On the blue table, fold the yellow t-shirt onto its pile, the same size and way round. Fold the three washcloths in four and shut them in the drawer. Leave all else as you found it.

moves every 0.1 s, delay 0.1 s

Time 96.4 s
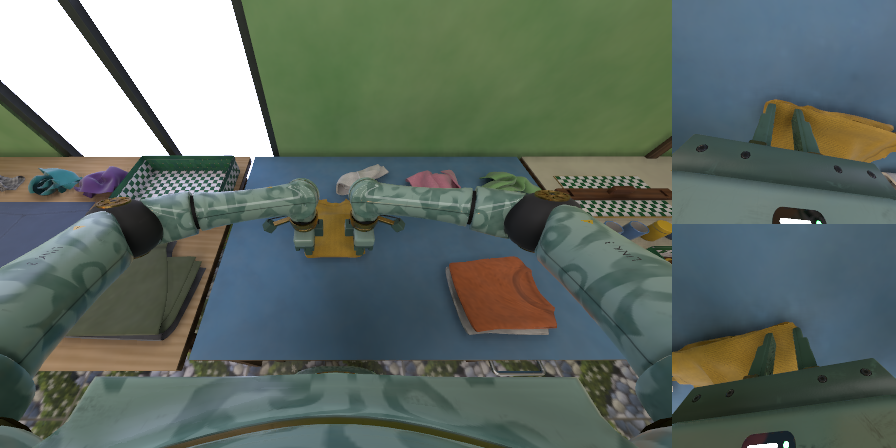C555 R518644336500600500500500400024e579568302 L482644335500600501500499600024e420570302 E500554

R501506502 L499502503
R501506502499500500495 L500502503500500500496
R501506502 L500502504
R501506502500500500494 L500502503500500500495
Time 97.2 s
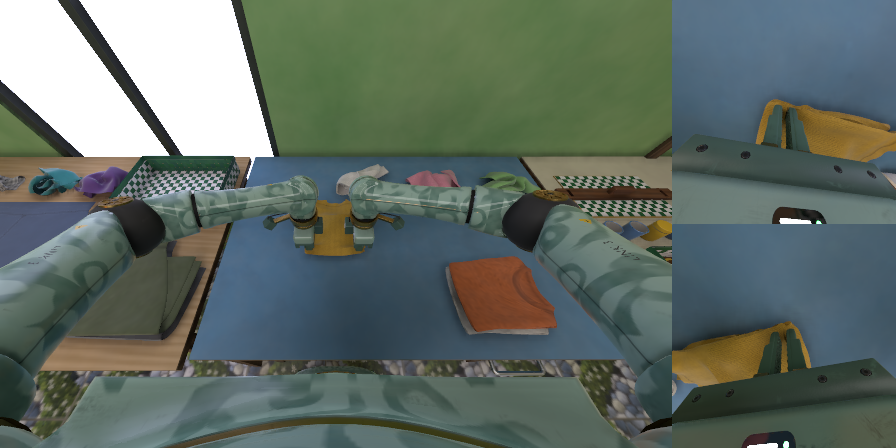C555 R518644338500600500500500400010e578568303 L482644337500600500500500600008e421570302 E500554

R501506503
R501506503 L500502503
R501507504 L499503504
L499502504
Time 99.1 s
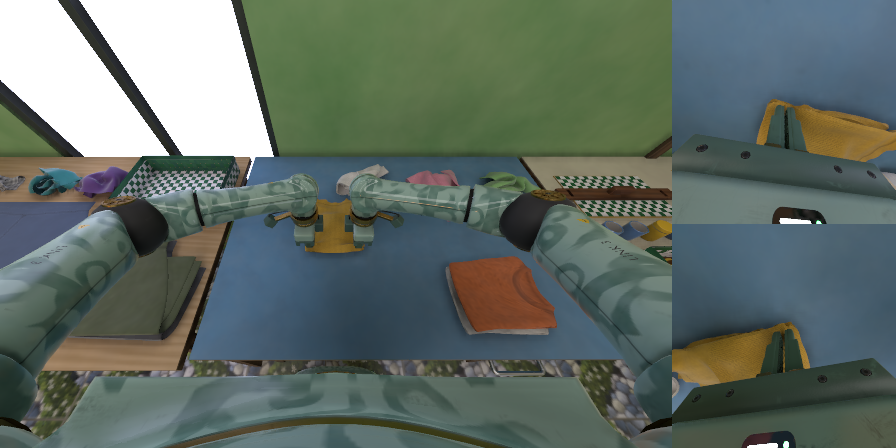C555 R517643339499600500500500400005e577568303 L482644338501600500500500600002e422570302 E500554

R501491501 L500489502
R501484501500500499500 L500484502
R500481501500500499495 L500481501501500500500
R500481501 L500481501
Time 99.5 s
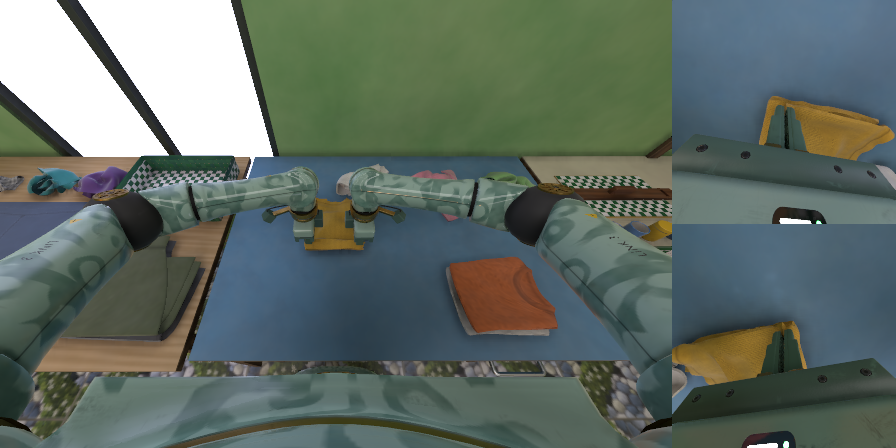C555 R518638339500600500500500400004e578566303 L482638338500600500499500600002e421568303 E500554

R500481502501500500500 L500481502501500500500
R500481503502500500500 L500481503502500500500
R500481503503500500500 L500481503503500500500
R500481504503500500500 L500481504503500500500
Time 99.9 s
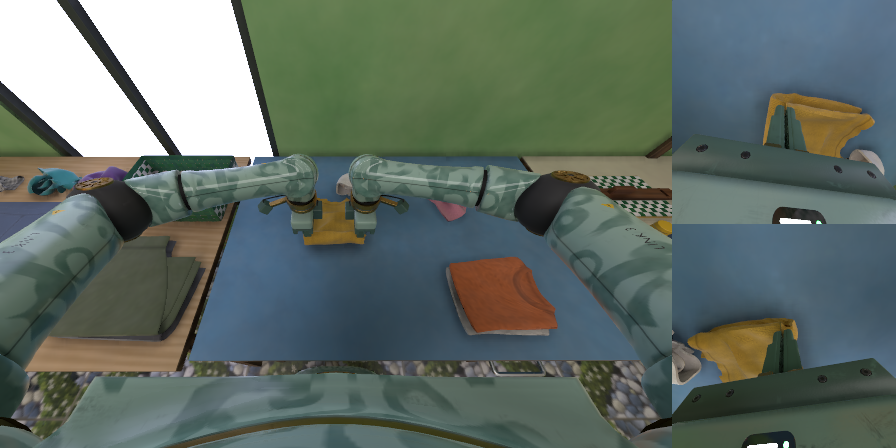C555 R518630340500600502500502400003e580561305 L482630339500600503500497600002e419563304 E500554

R500481504504500500500 L501481504503500501500
R500482504504500500500 L501482504504500501500
R500487504503500500500 L500487503504500500500
R500492503502500500500 L499491502
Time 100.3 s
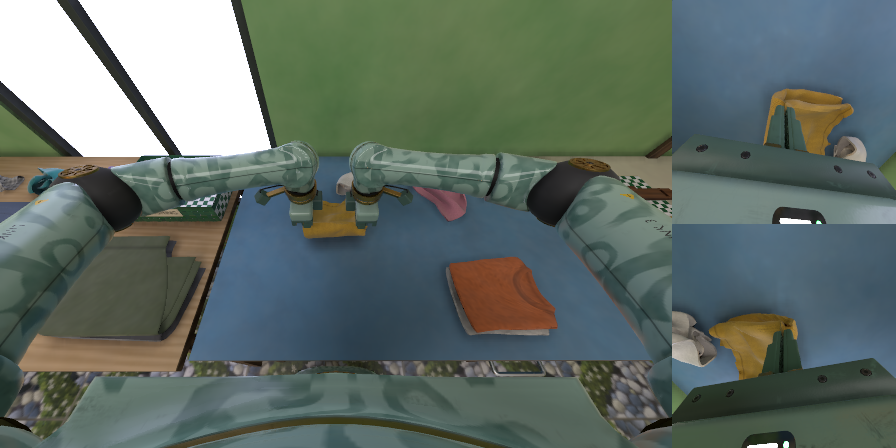C555 R518622342500600508500508400003e582557305 L482622341499600509500491600002e417559305 E500554

L500496501501500500500
R500499500
hold
hold
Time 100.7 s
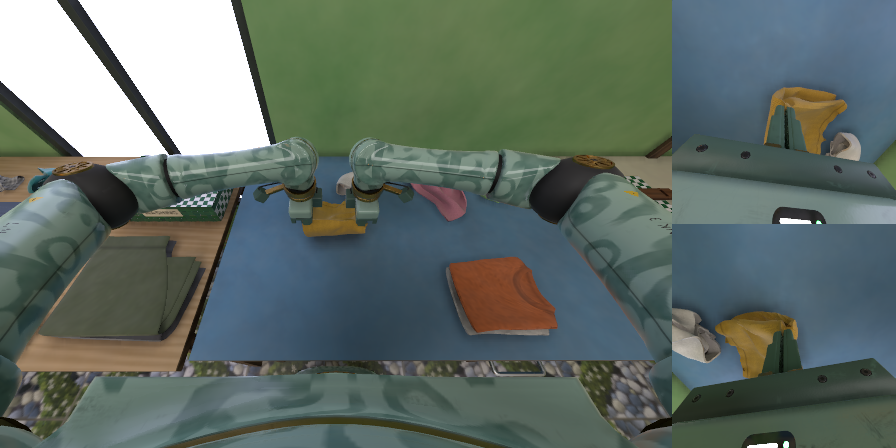C555 R518621343500600509500509400003e582556306 L482621342499599511500489599002e417557305 E500554

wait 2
R500493500 L500494500
R500486500 L500486501
R500479501 L500478503
R500475501 L500474503
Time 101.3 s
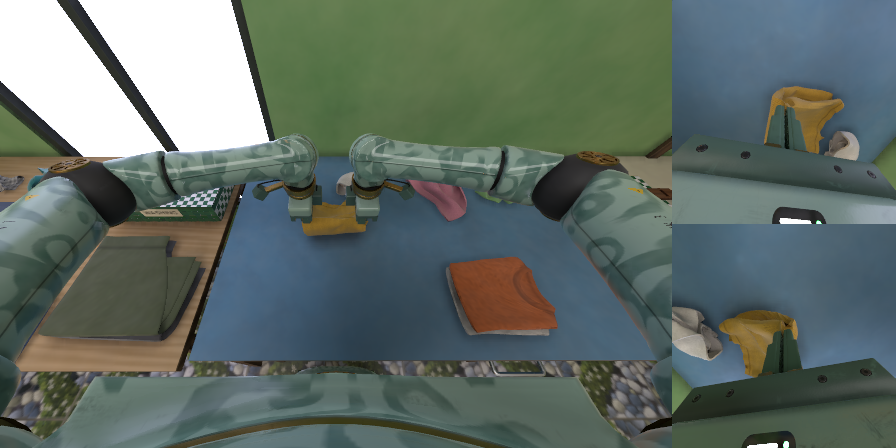C555 R518618343500600509500509400003e582554306 L482618342499599511500489599002e417556306 E500554

R500472501 L500472502499500500500
R500471501 L500471501
R500471500499500499500 L500471501499500500500
R500471500 L500471500
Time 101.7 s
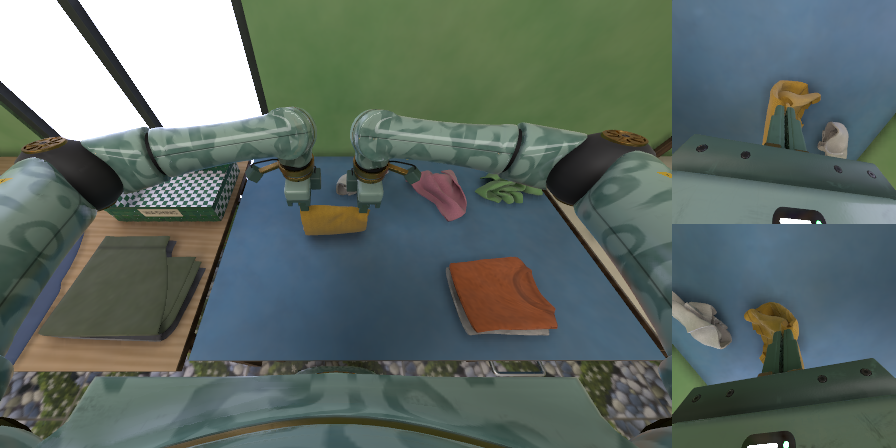C555 R518606343500600509500509400003e583547307 L482606343500600510500490600002e416548307 E500554

R499472500499500500500 L501471500499500500500
R500472499499500500500 L501471499
R502471498498499500500 L503472496498499500500
R504472496498498500500 L504472492498498500500
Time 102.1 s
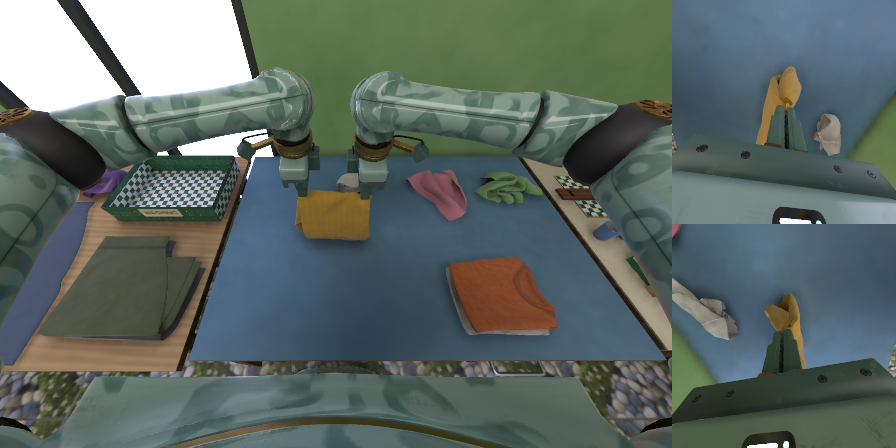C555 R518594343501600508500508400003e583538308 L482594343500600509500491600002e416540308 E500554

R506474494498497499500 L506473490498497500500
R507475492497496499500 L507475488497496500500
R508476491497495500500 L508477485497495500500
R509478491497495500500 L510478484497494500500
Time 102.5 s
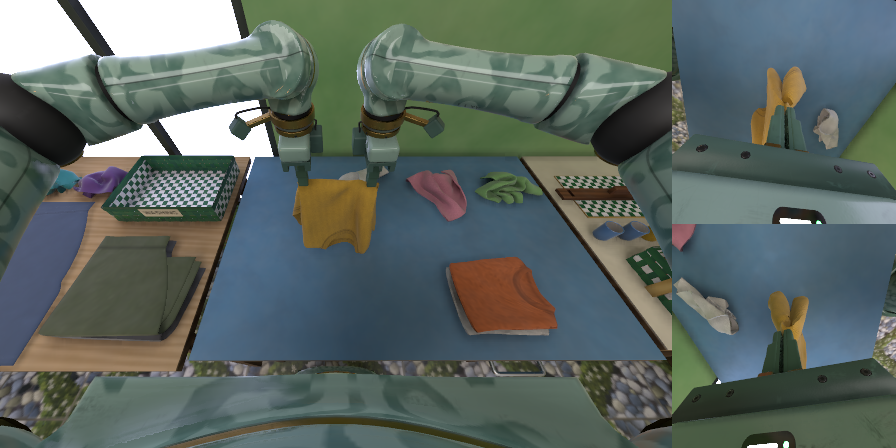C555 R520582341501600505504505400003e585531307 L484582339500600505495495600002e418531309 E500554

R511482490496494500500 L513482481496493500500
R513488489496492500500 L515488479496492500500
R514493491496490499500 L517494479496491499500
R515496492495490499500 L519497480495490499500
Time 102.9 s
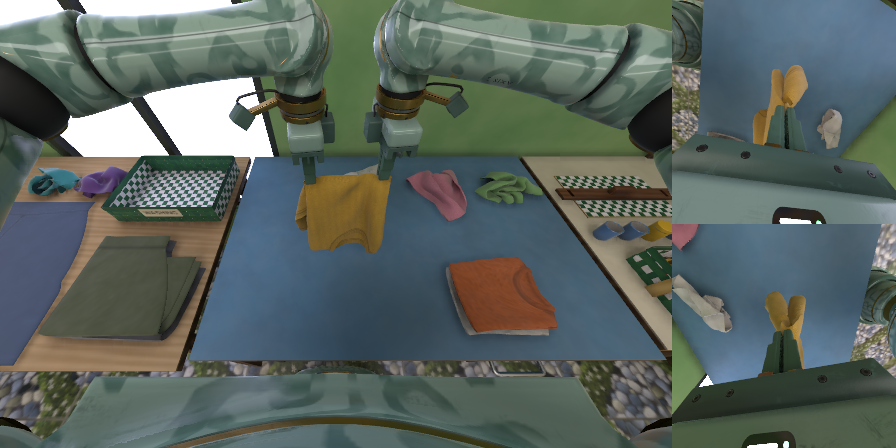C555 R525575337500600500514500401002e589526305 L490575331499600500485500599002e421523309 E500554

R515498493495490499500 L519498481495489498500
R515499494495490498500 L519499482496489498500
R515499495496489498500 L519499482496490498500
R515499495496489498500 L520499483496490498500
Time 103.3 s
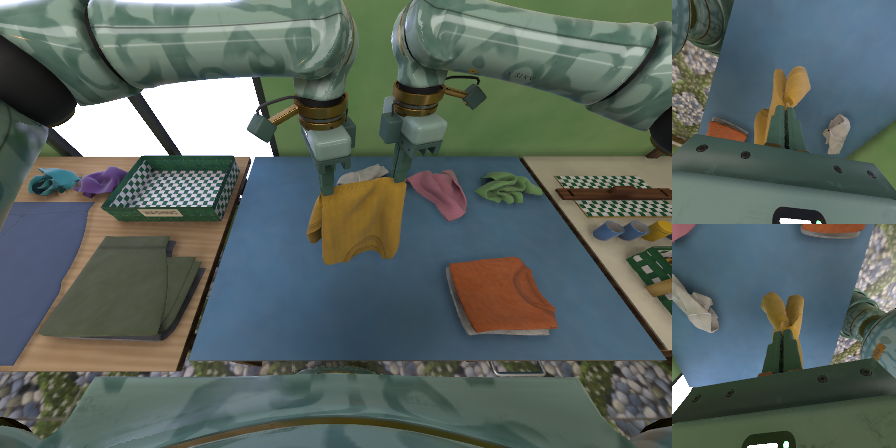C555 R531574334503600493529492405002e593526303 L498574323502600494469506595002e426520309 E500554

R514499495496490498500 L521499484496490498500
R514499495496490498500 L520499484496489498500
R515499495496489499500 L520499484496489498500
R515499495496489499500 L521499483497490498500
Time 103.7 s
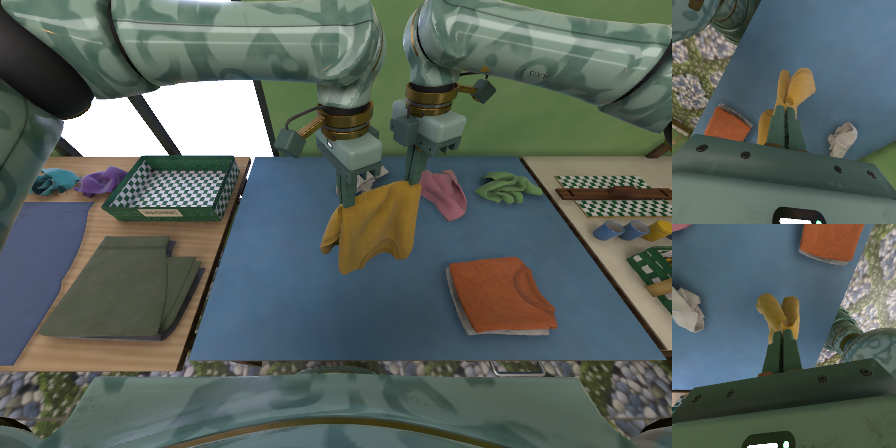C555 R538573332507599488544486411002e596526302 L507574316506599489455513588002e432518309 E500554

R515499494497489498500 L522500483497489498500
R515499493497489498500 L522500483497489498500
R514499493498489498500 L522499483498489498500
R514499493498489498500 L523499483499489498500
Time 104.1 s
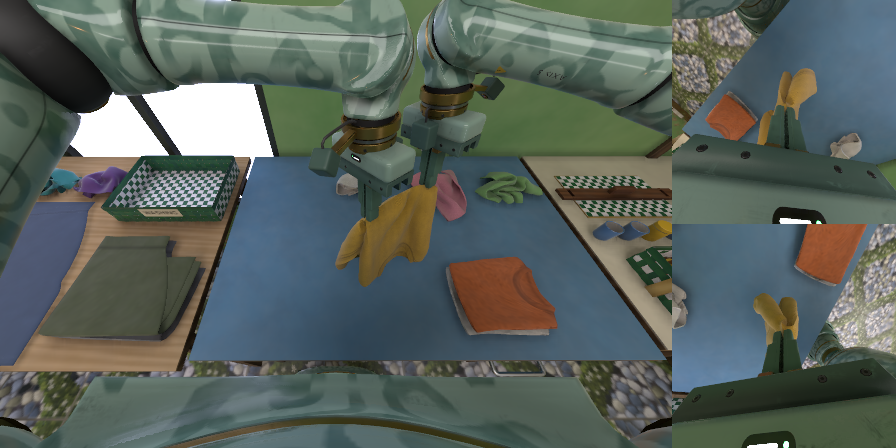C555 R544573329512598485558481421002e600526300 L516574308511598485441518579002e438517310 E500554

R515500492498489498500 L523500482499489498500
R515500491498489498500 L523500482498489497500e515500499
R515499491498489498500 L524500483498489497500e515501499
R514499492498489498500e509494493 L524500483498490497500
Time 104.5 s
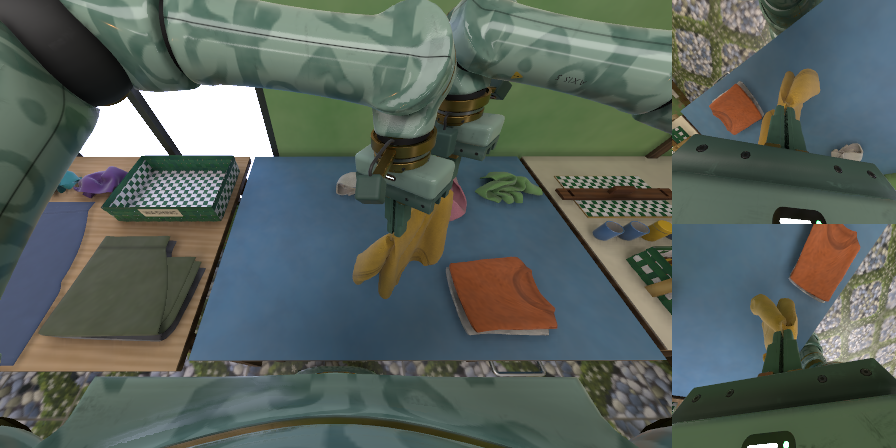C555 R551573326517597485570477432002e603526298 L526574301516598485429522567002e445515309 E500554

R514500491498489498500e507489493 L524500483498490497500
R513499491498490497500e507490493 L524499484498489497500
R513499490498490497500e506493494 L525499484499489497500
R513500490497490497500e506493494 L525500484499490496500
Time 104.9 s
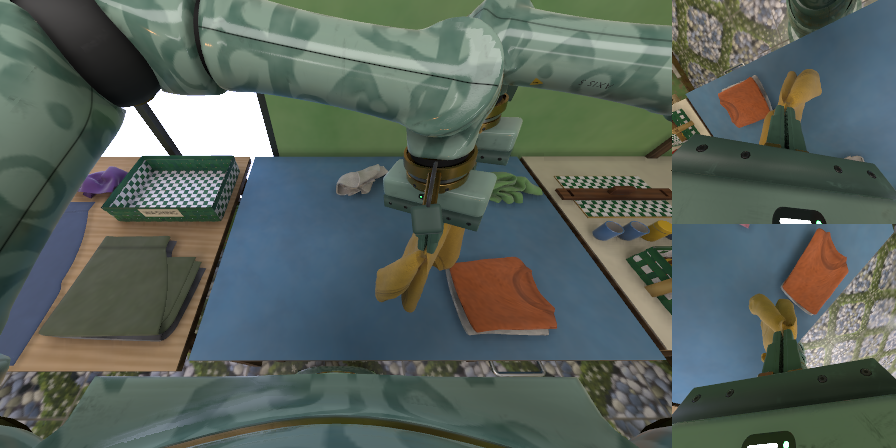C555 R557574323523596485579472445003e607523295 L537574294522596485420527554002e453514308 E500554

R514500490497490497500e505492494 L525501484498490496500
R513499491498490497500e505494494 L524500486498490496500
R509500493498492498500e504497496 L518500489499493497500
R505499495499496498500e502496497 L511499492499496498500
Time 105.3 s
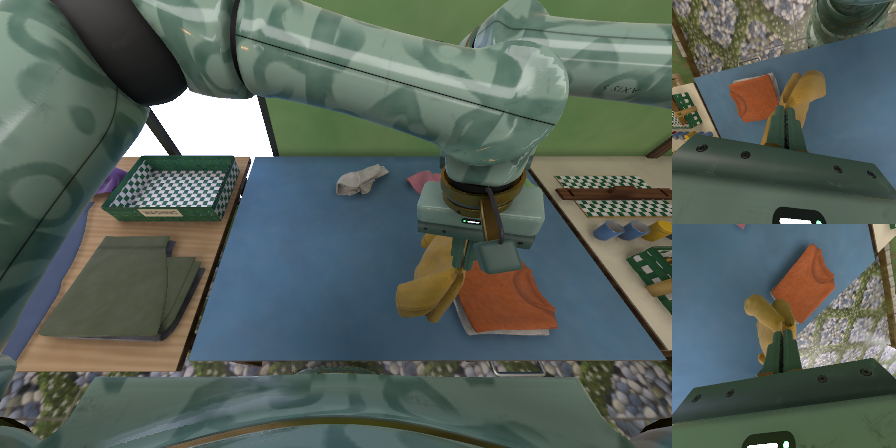C555 R563574318530594486585467459002e610520291 L548574287529595487414532541002e461513305 E500554

R502499498500498499500e501496498
L501499499500499499500
hold
hold
